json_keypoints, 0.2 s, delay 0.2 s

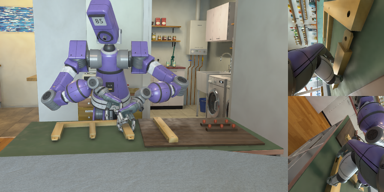R 386 45 883, 41 3 -91, -9 100 0, 47, tips 15 5 124, 15 89 125, 7 43 74, -10 40 66. L 559 100 874, 74 10 -67, -12 99 1, 21, tips 15 -21 124, 15 -69 125, 6 -45 63, -10 -43 56. Base. Camera 1775 82 1243, -98 8 -17, 8 100 1
{"right": {"points": [337.1, 40.8, 992.9, 388.8, 11.6, 883.4, 382.9, 78.1, 883.2], "thumb": [14.9, 4.7, 124.3], "index": [14.8, 89.4, 125.3], "middle": [6.5, 43.4, 74.2], "ring": [-9.9, 40.3, 66.0]}, "left": {"points": [470.4, 88.3, 954.3, 556.3, 120.4, 874.3, 561.4, 79.8, 873.9], "thumb": [15.3, -20.7, 124.3], "index": [14.6, -68.6, 125.0], "middle": [6.4, -44.7, 62.9], "ring": [-10.3, -42.5, 55.6]}, "base": [0.0, 0.0, 0.000]}

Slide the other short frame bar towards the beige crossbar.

{"right": {"points": [337.1, 40.7, 992.8, 388.7, 11.4, 883.3, 382.8, 78.1, 883.1], "thumb": [14.9, 3.9, 124.3], "index": [14.8, 89.6, 125.3], "middle": [6.6, 43.4, 74.1], "ring": [-9.9, 40.6, 66.3]}, "left": {"points": [462.5, 85.5, 953.4, 549.0, 110.1, 872.8, 551.9, 84.4, 872.3], "thumb": [16.2, -36.6, 121.2], "index": [17.1, -54.3, 121.6], "middle": [6.4, -44.8, 62.9], "ring": [-10.3, -42.2, 56.2]}, "base": [0.0, -0.1, 0.000]}
